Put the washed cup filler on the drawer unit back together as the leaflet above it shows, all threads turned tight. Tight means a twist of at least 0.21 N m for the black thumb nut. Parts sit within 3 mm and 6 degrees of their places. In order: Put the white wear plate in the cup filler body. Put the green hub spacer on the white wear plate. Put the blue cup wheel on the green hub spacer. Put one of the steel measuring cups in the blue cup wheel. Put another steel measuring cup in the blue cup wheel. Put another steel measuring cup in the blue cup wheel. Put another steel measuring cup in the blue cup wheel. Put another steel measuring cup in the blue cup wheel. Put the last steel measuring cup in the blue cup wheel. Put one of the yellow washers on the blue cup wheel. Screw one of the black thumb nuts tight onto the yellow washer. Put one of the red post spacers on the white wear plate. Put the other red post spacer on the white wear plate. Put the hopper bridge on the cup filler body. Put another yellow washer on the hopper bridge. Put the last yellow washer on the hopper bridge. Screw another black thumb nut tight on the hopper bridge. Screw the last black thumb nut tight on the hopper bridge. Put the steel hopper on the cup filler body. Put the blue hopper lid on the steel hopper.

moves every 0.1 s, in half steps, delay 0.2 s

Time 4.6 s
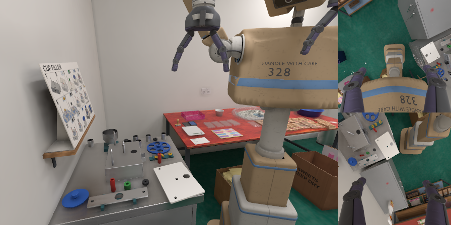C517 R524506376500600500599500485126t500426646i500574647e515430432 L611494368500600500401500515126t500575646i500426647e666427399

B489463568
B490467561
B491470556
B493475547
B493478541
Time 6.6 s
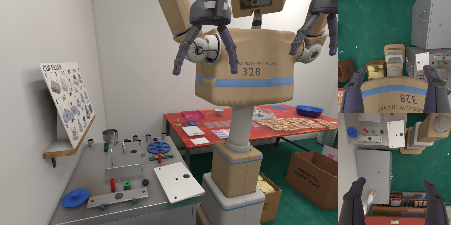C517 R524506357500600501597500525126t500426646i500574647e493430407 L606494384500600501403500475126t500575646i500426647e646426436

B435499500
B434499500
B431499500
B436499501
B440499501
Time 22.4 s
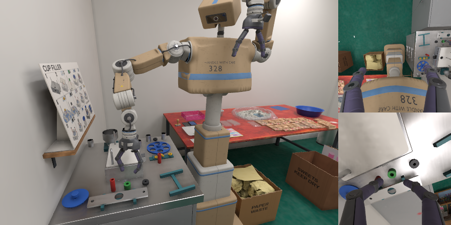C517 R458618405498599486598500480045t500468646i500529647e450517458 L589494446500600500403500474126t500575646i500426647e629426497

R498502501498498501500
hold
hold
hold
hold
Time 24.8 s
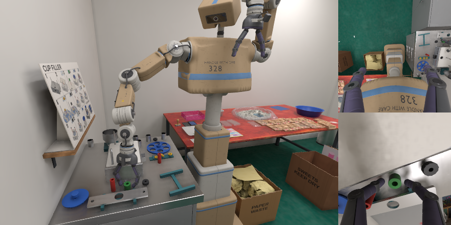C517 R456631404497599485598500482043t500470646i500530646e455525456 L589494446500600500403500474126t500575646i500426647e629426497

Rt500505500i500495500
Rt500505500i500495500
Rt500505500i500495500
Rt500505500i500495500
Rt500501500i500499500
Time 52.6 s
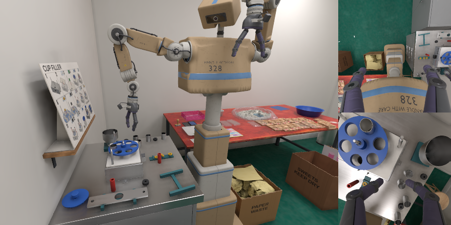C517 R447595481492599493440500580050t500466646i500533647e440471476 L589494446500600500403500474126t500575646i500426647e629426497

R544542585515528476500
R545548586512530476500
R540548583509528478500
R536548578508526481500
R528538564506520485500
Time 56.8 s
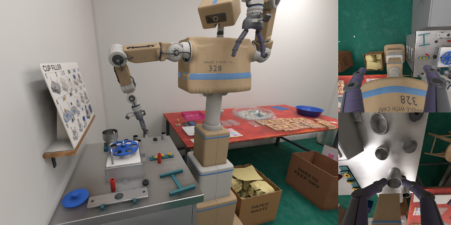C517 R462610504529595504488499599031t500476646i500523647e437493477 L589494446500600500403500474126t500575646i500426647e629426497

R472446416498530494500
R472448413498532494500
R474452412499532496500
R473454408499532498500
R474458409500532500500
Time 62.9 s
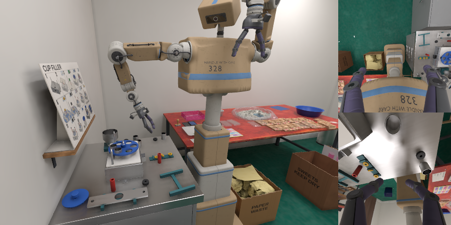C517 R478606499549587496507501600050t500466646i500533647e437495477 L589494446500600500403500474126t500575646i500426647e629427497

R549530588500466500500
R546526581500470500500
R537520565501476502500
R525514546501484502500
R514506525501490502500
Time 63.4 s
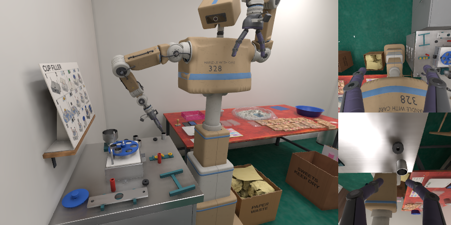C517 R489613519549586509481501598050t500466646i500533647e439509481 L589494446500600500403500474126t500575646i500426647e629427497

R506500511
hold
hold
hold
R503506500
R502516499
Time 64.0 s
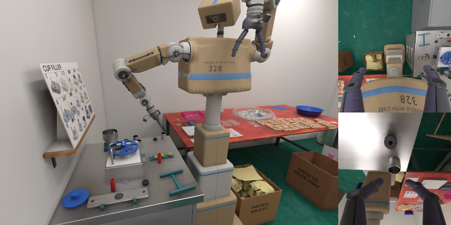C517 R491615524548587513475500597050t500466646i500533647e440513482 L589494446500600500403500474126t500575646i500426647e628427497

R500528500499500498500
R500534503
R501530502
R501522502
R501516502
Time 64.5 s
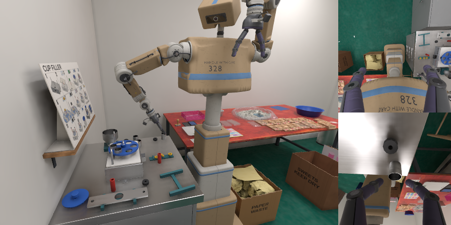C517 R491621524549586512475500597050t500466646i500533647e441517483 L589494446500600500403500474126t500575646i500426647e628427497

R502512503
R501506502
hold
hold
Rt500506500i500494500
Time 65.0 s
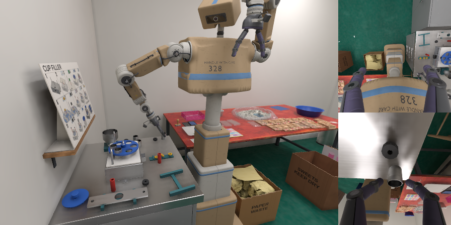C517 R491625523549586512475500597050t500466646i500533647e442521484 L589494446500600500403500474126t500575646i500426647e628427497

hold
Rt500506500i500494500
Rt500506500i500494500
Rt500506500i500494500
Rt500506500i500494500
Rt500502499i500497499
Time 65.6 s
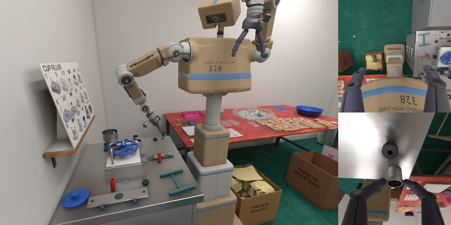C517 R491625523549587512475500597034t500475646i500525647e442521484 L589494446500600500403500474126t500575646i500426647e628427497

Rt500505498i500492497
R502496503t500507497i500488496
R502486503
R499474498500502500500t500507498
R485466484500508500500t500507498
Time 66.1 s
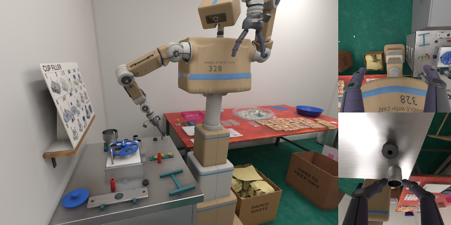C517 R491625523549587512475500597030t500477646i500523647e442521484 L589494446500600500403500474126t500575646i500426647e628427497

R469462463500516500500
R454462442500524500500
R442462426499530498500
R439462423499532498500
R435458421500534500500
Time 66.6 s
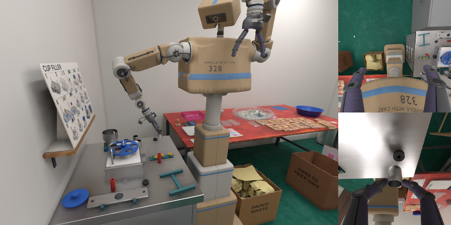C517 R482616512550587505491500600030t500477646i500523647e438508480 L589494446500600500403500474126t500575646i500426647e628427497

R438456422500536503500
R439456423500536503500
R440454425498536501500
R437454427498538501500
R440456430500538500500
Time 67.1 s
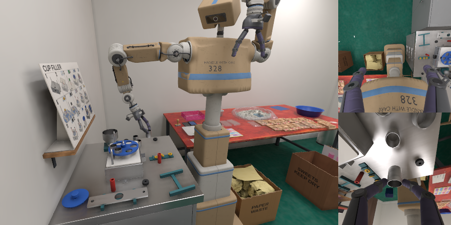C517 R465605490547587489522500597030t500477646i500523647e437492477 L589494446500600500403500474126t500575646i500426647e629427497

R440458430500538500500
R442460431497538500500e500464507
R442464433497540500500e500474510
R444470437499540498500
R444476439500538500500
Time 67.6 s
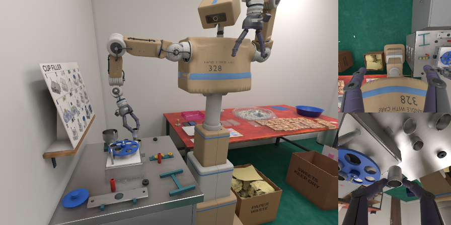C517 R450595473542587475551500586030t500477646i500523647e438483476 L589494446500600500403500474126t500575646i500426647e629426497

R447480440497538500500
R452484446497536500500
R464490462497528500500
R477492477498518501500
R492494489
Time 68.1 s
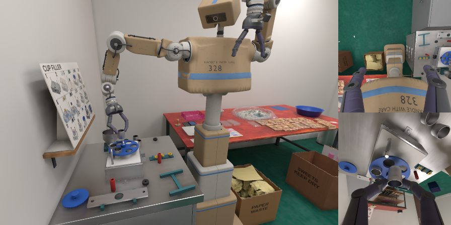C517 R436591457532587462576500565030t500477646i500523647e438479477 L589494446500600500403500474126t500575646i500426647e629426497

hold
hold
hold
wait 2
R502498506
hold
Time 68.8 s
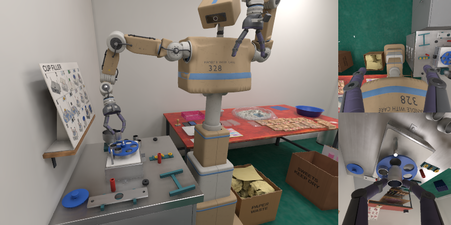C517 R434591454530587460580500560030t500477646i500523647e438479478 L589494446500600500403500474126t500575646i500426647e629426497

hold
hold
R503508500
R504518499
R503524500
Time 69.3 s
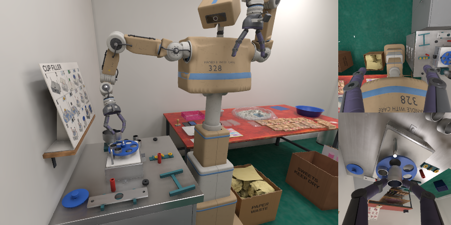C517 R434591455530587460580500560030t500477646i500523647e438479478 L589494446500600500403500474126t500575646i500426647e629426497

R501522502
R501520502
R502520503500500500500
R502524503
R502526503
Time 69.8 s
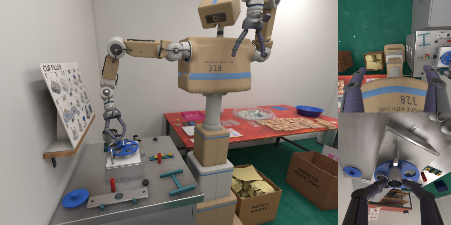C517 R434598454530587460580500561030t500477646i500523647e437485477 L589494446500600500403500474126t500575646i500426647e629426497

R502524503
R502518503
R502510503
hold
hold
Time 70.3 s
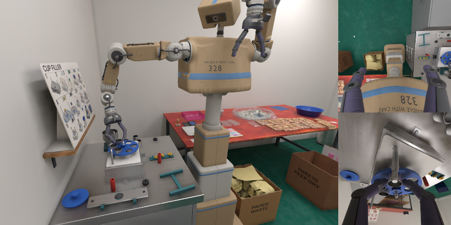C517 R434604454530587460580500561030t500477646i500523647e437493477 L589494446500600500403500474126t500575646i500426647e629426497

hold
hold
R501496502
hold
R501494502
hold
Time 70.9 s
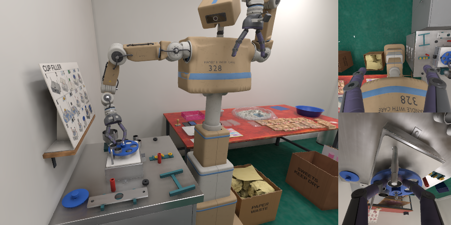C517 R434605455530587460580500561030t500477646i500523647e437493477 L589494446500600500403500474126t500575646i500426647e629426497

R501496502
hold
Rt500505499i500492498
Rt500502499i500497499
Rt500499500i500501500
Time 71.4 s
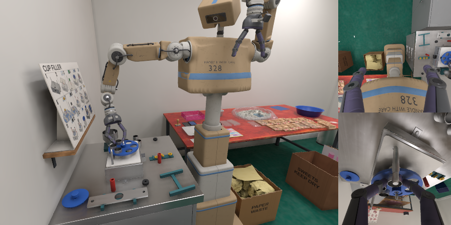C517 R434605454530587460580500561030t500477646i500524647e437493477 L589494446500600500403500474126t500575646i500426647e629426497

Rt500497500i500503500
Rt500495500i500505500
Rt500493500i500507500
Rt500495500i500505500
hold
R502494503
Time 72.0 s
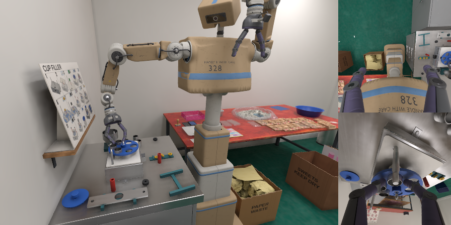C517 R434604454530587460580500561041t500471646i500529647e437493477 L589494446500600500403500474126t500575646i500426647e629426497

R502486503
R502476503t500498500i500502500
R507468510500496500500
R513466523501492502500
R522474546504484502500
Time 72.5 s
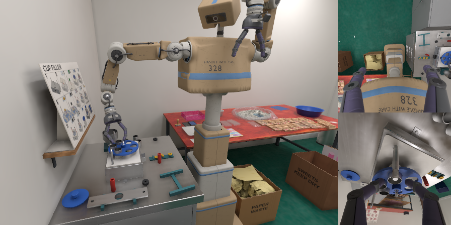C517 R433602455530587460580500560047t500468646i500532647e437491477 L589494446500600500403500474126t500575646i500426647e629426497

R530486570505476504500
R536502581508470507500
R540516585509466508500
R538528584507464510500
R534534577507466510500
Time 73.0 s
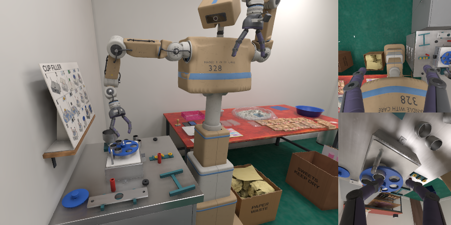C517 R439598467533589469569500572050t500467646i500533647e437485477 L589494446500600500403500474126t500575646i500426647e629426497

R532540571508466511500
R531542564507466512500
R531540557505468514500
R527534549506470515500
R522526539507478512500
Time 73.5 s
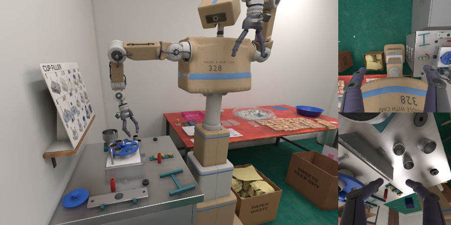C517 R448608487531594485543500590050t500467646i500533647e437492477 L589494446500600500403500474126t500575646i500426647e629426497

R515516526503486508500
R507506512501494504500
R502500506501498502500
hold
hold
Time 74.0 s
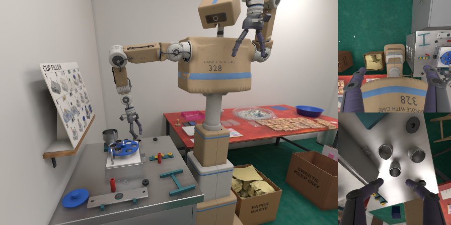C517 R452615495525597493527500596050t500467646i500533647e437496478 L589494446500600500403500474126t500575646i500426647e629426497

R501504502
R502514503
R502528503
R501534502
R501530502
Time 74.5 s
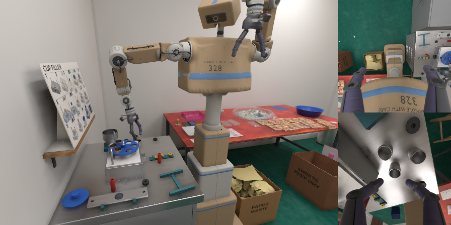C517 R452617495525597493527500596050t500467646i500533647e437498478 L589494446500600500403500474126t500575646i500426647e629426497

R502522503
R502514503
R501510502
R501506502
hold
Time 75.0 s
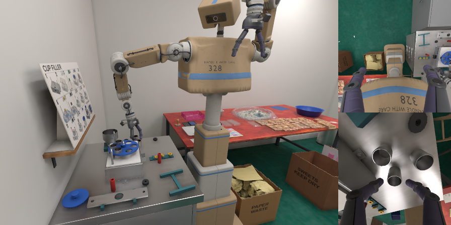C517 R452624495525596493527500596050t500467646i500533647e438505479 L589494446500600500403500474126t500575646i500426647e629426497

hold
Rt500505500i500495500
hold
Rt500505500i500494500
Rt500505500i500494500
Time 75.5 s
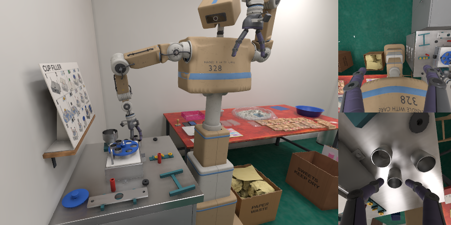C517 R452625495525597493527500596045t500469646i500531647e438506479 L589494446500600500403500474126t500575646i500426647e629426497

Rt500505500i500494500
Rt500505500i500494500
Rt500505500i500498500
Rt500503499i500495498
Rt500505498i500490497
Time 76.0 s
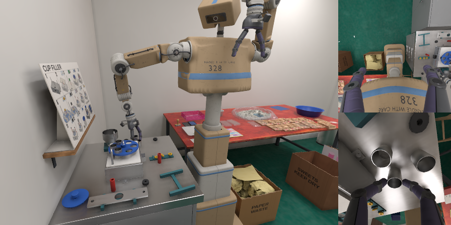C517 R452625495525597493527500596032t500475646i500524647e438506479 L589494446500600500403500474126t500575646i500426647e629426497

Rt500506498i500488496
R501494502t500507498
R501486502
R501472502i500490497
R502448499
